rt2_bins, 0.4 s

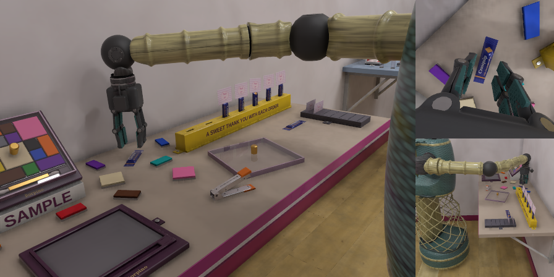R 764 355 57, -1 -1 -100, -47 -88 1, 41. Base. Camera -159 508 388, 87 -35 -35, -39 -92 -5

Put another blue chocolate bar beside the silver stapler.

0 128 129 127 128 128 128 162 128 128 128
